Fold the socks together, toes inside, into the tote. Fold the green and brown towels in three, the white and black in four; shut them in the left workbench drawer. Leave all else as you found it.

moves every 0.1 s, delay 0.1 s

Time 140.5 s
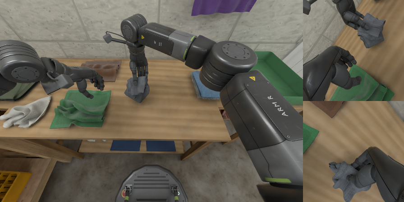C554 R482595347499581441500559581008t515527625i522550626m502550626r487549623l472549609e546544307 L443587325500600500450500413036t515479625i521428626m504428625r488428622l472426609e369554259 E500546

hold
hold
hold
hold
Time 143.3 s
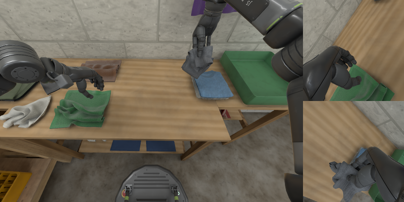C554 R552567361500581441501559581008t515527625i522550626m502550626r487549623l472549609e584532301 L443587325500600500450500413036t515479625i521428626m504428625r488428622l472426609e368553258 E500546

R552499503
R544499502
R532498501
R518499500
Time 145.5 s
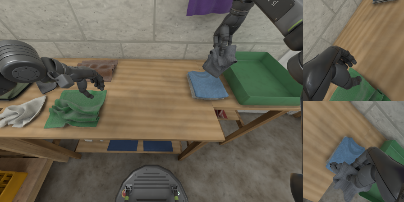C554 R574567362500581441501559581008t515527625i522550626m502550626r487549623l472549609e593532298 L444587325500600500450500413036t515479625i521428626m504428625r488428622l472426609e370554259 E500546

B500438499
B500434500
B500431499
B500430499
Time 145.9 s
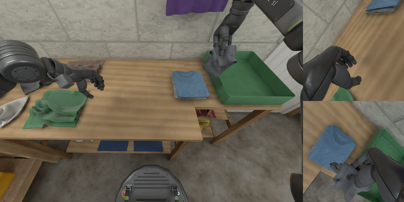C554 R573567362500581441501559581008t515527625i522550626m502550626r487549623l472549609e592532298 L443587325500600500450500413036t515479625i521428626m504428625r488428622l472426609e369554259 E500546

B500431499
B500433500
B500437499
B500445499
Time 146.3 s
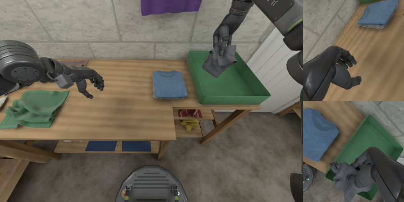C554 R573567363500581441501559581008t515527625i522550626m502550626r487549623l472549609e591532298 L443587325500600500450500413036t515479625i521428626m504428625r488428622l472426609e368554258 E500546

B500453499
B500462500
B499472500
B499483500
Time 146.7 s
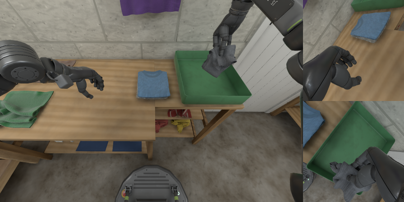C554 R572567363500581441500559581008t515527625i522550626m502550626r487549623l472549609e590532298 L442586325499600500450500413036t515479625i521428626m504428625r488428622l472426609e367553258 E500546

hold
hold
hold
hold
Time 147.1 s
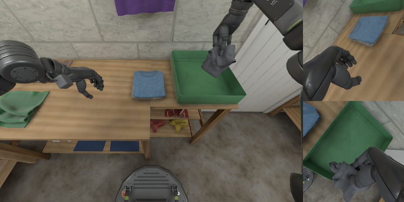C554 R572567363500581441500559581008t515527625i522550626m502550626r487549623l472549609e590532298 L442586325499600500450500413036t515479625i521428626m504428625r488428622l472426609e367554258 E500546

hold
hold
hold
hold
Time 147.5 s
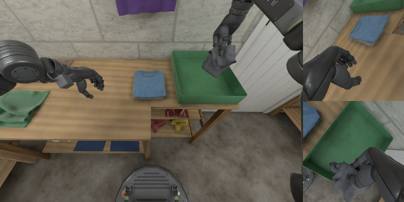C554 R573567362500581441500559581008t515527625i522550626m502550626r487549623l472549609e591532298 L443587325500600500450500413036t515479625i521428626m504428625r488428622l472426609e368554258 E500546

hold
R500505496
R501512493
R501520490499500500500
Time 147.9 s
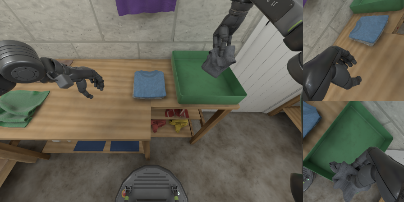C554 R573568362500581441501559581008t515527625i522550626m502550626r487549623l472549609e592532298 L443587325500600500450500413036t515479625i521428626m504428625r488428622l472426609e368553258 E500546

R501523490
R501526491499500500500
R501527492499500500500
R501527494
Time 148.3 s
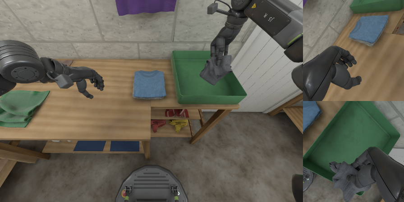C554 R573578359500580440501560580008t515527625i522550626m502550626r487549623l472549609e598537295 L443587325500600500450500413036t515479625i521428626m504428625r488428622l472426609e368554258 E500546

R500526495499500500500
R500526497
R500525497498500500500
R501525498
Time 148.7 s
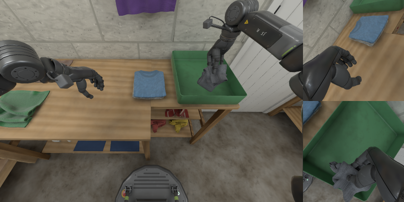C554 R573588357500580440500560580008t515527625i522550626m502550626r487549623l472549609e600542294 L443587325500600500450500413036t515479625i521428626m504428625r488428622l472426609e368554258 E500546

R501524499
R500524501
R500524504
R500524508
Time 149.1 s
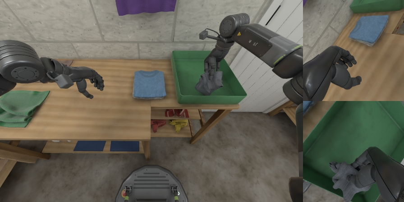C554 R573598358500579439500561579008t515527625i522550626m502550626r487549623l472549609e601547295 L443587325500600500450500413036t515479625i521428626m504428625r488428622l472426609e368554258 E500546

R500523512
R500522515
R500521516501500500500
R500520517502500500500
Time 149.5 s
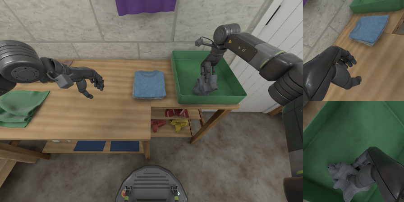C554 R573607363500579438500562579008t515527625i522550626m502550626r487549623l472549609e596551297 L443587325500600500450500413036t515479625i521428626m504428625r488428622l472426609e368554258 E500546

R500518517503500500500
R500513515
R500509511
R500503506501500500500
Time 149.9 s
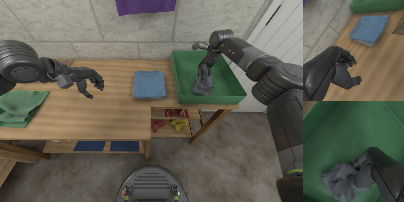C554 R573614369500580440500560580008t515527625i522550626m502550626r487549623l472549609e588555301 L443587325500600500450500413036t515479625i521428626m504428625r488428622l472426609e368553258 E500546

hold
hold
R501499498
hold
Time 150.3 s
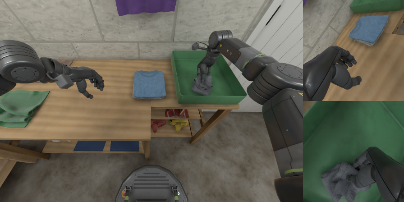C554 R573614370500581441500559581008t515527625i522550626m502550626r487549623l472549609e586555302 L443587325500600500450500413036t515479625i521428626m504428625r488428622l472426609e368553258 E500546

hold
hold
R500498500502499500500t505542481i497481490m503490494r500502500l499503501
R500497502503499500500t502520494i499502500m501509500r499515501l497515503
R500497503504500500500t500491499i500527501m500529500r498531500l498531502
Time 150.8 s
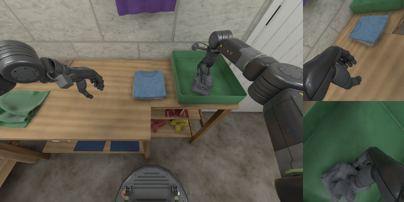C554 R573615371501582442500558582008t515528625i522550626m505551627r487550623l472551610e586555302 L443587325500600500450500413036t515479625i521428626m504428625r488428622l472426609e368553258 E500546

R500497503504500500500t500478499i500531500m499532500r499535499l501533499
R501497503504500500500t500472500i499527498m500524498r501524498l502522498
R501497503504500500500t500481500i499518498m500514498r502511498l502510498
R501498503503500500500t500494500m500509498r502503499l502506498
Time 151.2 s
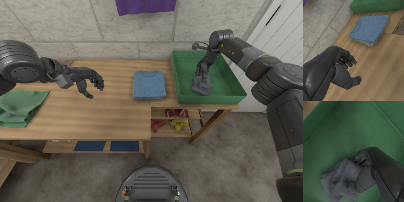C554 R573614373501584446500554584059t515508624i521581626m504583626r486585622l471585611e588555301 L443587325500600500450500413036t515479625i521428626m504428625r488428622l472426609e368554258 E500546

R500498503503500500500t500501500i500508499m500506499
R500498503503500500500i500507499m500503500
R500498503504500501500m500499500l499504499
R501497503504500501500m500498501
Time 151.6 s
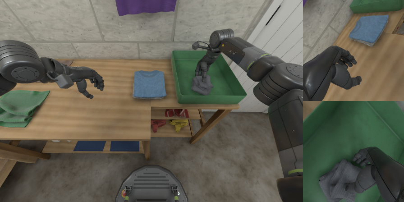C554 R573613374501587450500550587068t515507624i521588625m504590625r488587622l474586610e589554301 L443587325500600500450500413036t515479625i521428626m504428625r488428622l472426609e368554258 E500546

R501497503504500500500i500502500l499503499
R500497503504500500500i500498501
R500497503504500500500i500496501m500499500
R500497503504500500500
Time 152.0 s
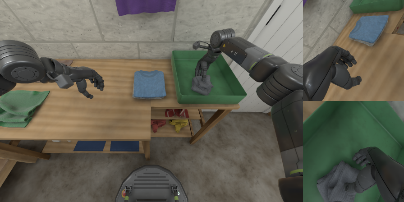C554 R573613376500589455499545589067t515507624i521590625m504588626r488587622l472589609e591554300 L443587325500600500450500413036t515479625i521428626m504428625r488428622l472426609e368553258 E500546

R501497503504500500500
R500497503504500500500
R500497503504500500500
R500497503504500500500
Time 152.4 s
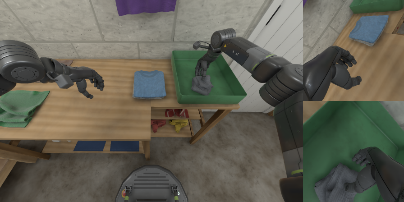C554 R573612378500591459499541591065t515507624i521587625m504587625r488587622l472589609e593554299 L443587325500600500450500413036t515479625i521428626m504428625r488428622l472426609e368553258 E500546

R501497502503500500500
hold
R500498500
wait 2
R500491500503500500500
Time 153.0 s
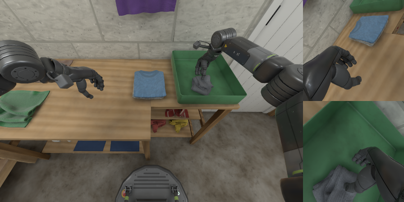C554 R573612379500593462499538593065t515507624i521587625m504587625r488587622l472589609e594554299 L443587325500600500450500413036t515479625i521428626m504428625r488428622l472426609e368553258 E500546

R500482501506500500500
R501470501509500501500
R501465500510500501500
R502462499509501500500
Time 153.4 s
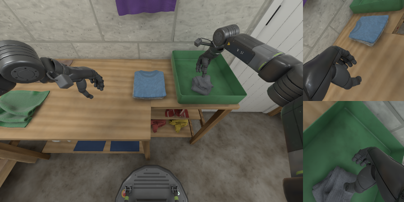C554 R573606380500595468499532595065t515507624i521587625m504587625r488587622l472589609e597552297 L443587325500600500450500413036t515479625i521428626m504428625r488428622l472426609e368553258 E500546

R502463497508501500500
R504463493507500500500
R508465490506500500500
R511465486506500500500
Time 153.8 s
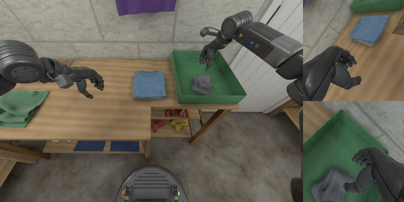C554 R573592379500598479500521598065t515507624i521587625m504587625r488587622l472589609e603546293 L443587325500600500450500413036t515479625i521428626m504428625r488428622l472426609e368554258 E500546

R513466483505500501500
R516467479505500501500
R517468478505500500500
R516474480505500500500
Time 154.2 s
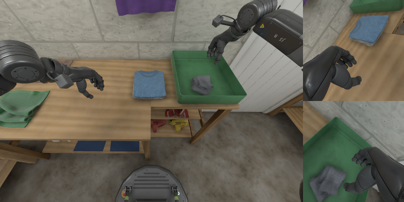C554 R578580374500599487500513599065t515507624i521587625m504587625r488587622l472589609e611542286 L443587325500600500450500413036t515479625i521428626m504428625r488428622l472426609e368554258 E500546

R512481484
R507491490501500500500
R502496496
hold
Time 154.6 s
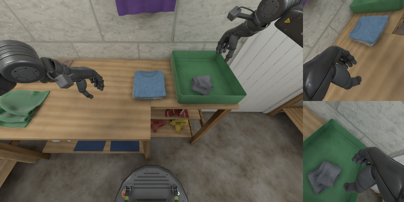C554 R583572368500600492500508600065t515507624i521587625m504587625r488587622l472589609e617541279 L443587325500600500450500413036t515479625i521428626m504428625r488428622l472426609e368554259 E500546

hold
hold
B500501501
B500505506
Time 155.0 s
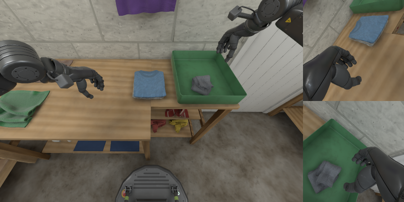C554 R583572368500600491500509600065t515507624i521587625m504587625r488587622l472589609e617541279 L443587325500600500450500413036t515479625i521428626m504428625r488428622l472426609e368554259 E500546

B500511513
B499517521
B499522528
B498528535
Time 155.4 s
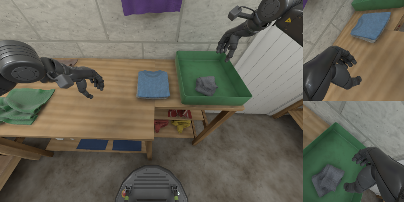C554 R583572368499600491500509600065t515507624i521587625m504587625r488587622l472589609e616540279 L442586325499600500450500413036t515479625i521428626m504428625r488428622l472426609e367554258 E500546

B498534541
B497539547
B497543554
B497547559
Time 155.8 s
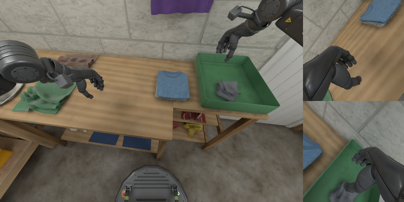C554 R582572368500600491500509600065t515507624i521587625m504587625r488587622l472589609e616540279 L442586325499600500450500413036t515479625i521428626m504428625r488428622l472426609e367554258 E500546

B496551564
B495555568
B494559573
B494562577
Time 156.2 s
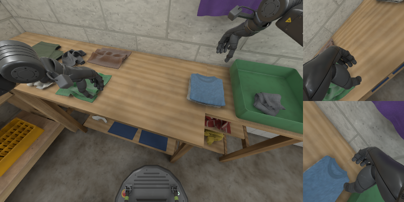C554 R583572368500600491500509600065t515507624i521587625m504587625r488587622l472589609e617540279 L442587325499600500450499413036t515479625i521428626m504428625r488428622l472426609e367553258 E500546

B494566581
B493568584
B493570587
B493570588
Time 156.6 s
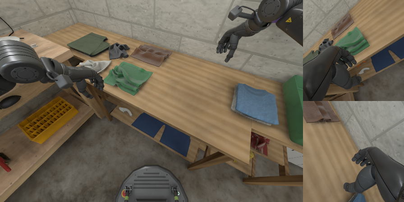C554 R583572368500600491500509600065t515507624i521587625m504587625r488587622l472589609e617540279 L443586325499600500450500413036t515479625i521428626m504428625r488428622l472426609e367553258 E500546

B492572590
B492572589
B492572589
B493571589
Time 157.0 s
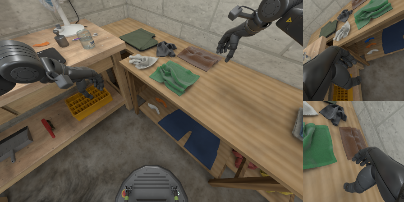C554 R583572368500600491500509600065t515507624i521587625m504587625r488587622l472589609e617540278 L443587325500600500450500413036t515479625i521428626m504428625r488428622l472426609e368553258 E500546

B492570588
B493569586
B493567583
B494565581
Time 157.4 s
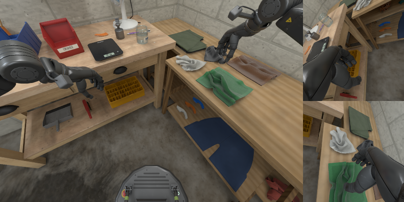C554 R583572368500600491500509600065t515507624i521587625m504587625r488587622l472589609e618540278 L443587325500600500450500413036t515479625i521428626m504428625r488428622l472426609e368553258 E500546

B494562577
B495559573
B495556569
B495552565
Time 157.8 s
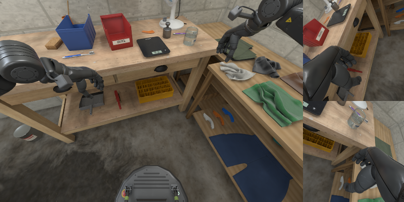C554 R583572368500600491500509600065t515507624i521587625m504587625r488587622l472589609e618540279 L443587325500600500450500413036t515479625i521428626m504428625r488428622l472426609e368553258 E500546

B496548559
B497542553
B498538547
B498532540
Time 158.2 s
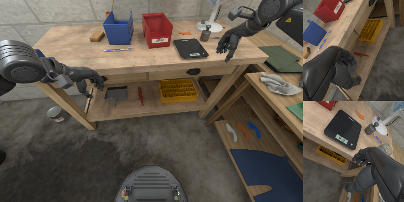C554 R583572368500600491500509600065t515507624i521587625m504587625r488587622l472589609e618540279 L443587325500600500450500413036t515479625i521428626m504428625r488428622l472426609e369554258 E500546

B498528534
B499522528
B499516520
R502499499 B500510513
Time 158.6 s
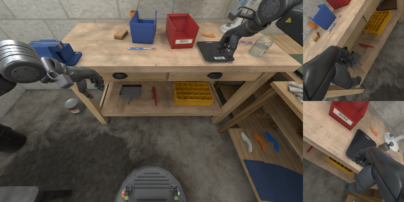C554 R583572368500600491500509600065t515507624i521587625m504587625r488587622l472589609e618541279 L443587325500600500450500413036t515479625i521428626m504428625r488428622l472426609e369554259 E500546

hold
hold
hold
hold
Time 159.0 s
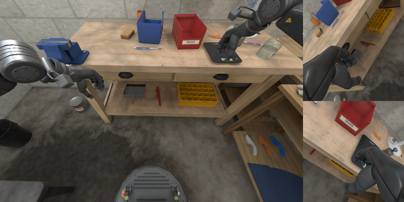C554 R583572368500600491500509600065t515507624i521587625m504587625r488587622l472589609e618541279 L443587325500600500450500413036t515479625i521428626m504428625r488428622l472426609e369554259 E500546

hold
hold
hold
hold
